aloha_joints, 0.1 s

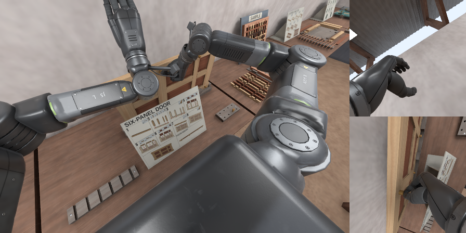R joints 84 75 -76 117 85 -66 161, 475 -276 344, 59 70 -40, -1 -50 -87, 0, tips 15 43 124, 17 54 126, 6 45 63, -10 42 56, -22 42 51. L joints 89 -4 -92 95 -39 -88 89, 494 -178 560, 98 -18 1, 2 7 -100, 60, tips 15 -9 124, 21 -84 126, 4 -84 126, -12 -84 122, -27 -87 109. Torso joints 393. Base. Head -35 55. Camera 50 -43 675, 47 -33 -82, -57 -82 0
[1.552, -0.068, -1.612, 1.665, -0.677, -1.538, 1.553, 0.63, 0.015, -0.009, 0.124, 0.021, -0.084, 0.126, 0.004, -0.084, 0.126, -0.012, -0.084, 0.122, -0.027, -0.087, 0.109, 1.459, 1.317, -1.327, 2.045, 1.478, -1.153, 2.810, 0.00, 0.015, 0.043, 0.124, 0.017, 0.054, 0.126, 0.006, 0.045, 0.063, -0.010, 0.042, 0.056, -0.022, 0.042, 0.051, 0.393, 0.000, 0.000, 0.000, -0.609, 0.958]

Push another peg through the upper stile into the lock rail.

[1.552, -0.068, -1.611, 1.665, -0.677, -1.538, 1.553, 0.63, 0.015, -0.008, 0.124, 0.021, -0.084, 0.126, 0.004, -0.084, 0.126, -0.012, -0.084, 0.122, -0.027, -0.086, 0.109, 1.459, 1.317, -1.327, 2.045, 1.478, -1.153, 2.811, 0.00, 0.015, 0.047, 0.123, 0.017, 0.050, 0.125, 0.006, 0.044, 0.066, -0.010, 0.042, 0.059, -0.021, 0.041, 0.052, 0.393, 0.000, 0.000, 0.000, -0.608, 0.958]
